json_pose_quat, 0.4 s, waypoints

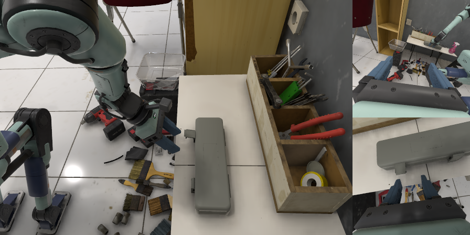R 70 -586 383, -2 -59 -80, -100 2 1, 51. L 362 98 546, 1 -98 -20, -100 -3 9, 94. Camera -335 -639 933, 66 7 -74, 4 -100 -6
{"right": {"position": [0.070, -0.586, 0.383], "rotation": [0.226, 0.667, -0.676, 0.216], "gripper": 0.051}, "left": {"position": [0.362, 0.098, 0.546], "rotation": [0.466, 0.575, -0.519, 0.428], "gripper": 0.094}}

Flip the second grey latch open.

{"right": {"position": [-0.041, -0.587, 0.371], "rotation": [0.387, 0.590, -0.597, 0.382]}}
